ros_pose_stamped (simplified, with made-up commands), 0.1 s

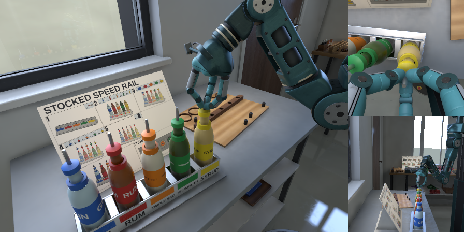R 443 46 257, 15 2 -99, -81 -58 -13, 0, tips 0 -10 150, 7 4 149, -6 3 149. Base. Camera 293 481 503, 42 -74 -52, -89 -46 -6
pose: {position: {x: 0.4430, y: 0.0463, z: 0.2572}, orientation: {x: -0.885, y: 0.458, z: -0.064, w: 0.042}}
gripper: {position: 0.0003}
thumb: {thumb_x: 0.0000, thumb_y: -0.0099, thumb_z: 0.1497}
index: {index_x: 0.0074, index_y: 0.0043, index_z: 0.1492}
middle: {middle_x: -0.0059, middle_y: 0.0034, middle_z: 0.1487}
base: {forward: 0.0000, left: 0.0000, turn_left: 0.000}

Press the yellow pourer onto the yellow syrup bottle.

pose: {position: {x: 0.4431, y: 0.0463, z: 0.2444}, orientation: {x: -0.886, y: 0.459, z: -0.060, w: 0.040}}
gripper: {position: 0.0255}
thumb: {thumb_x: 0.0000, thumb_y: 0.0148, thumb_z: 0.1331}
index: {index_x: -0.0205, index_y: -0.0147, index_z: 0.1225}
middle: {middle_x: 0.0211, middle_y: -0.0126, middle_z: 0.1242}
base: {forward: -0.0001, left: 0.0000, turn_left: 0.000}
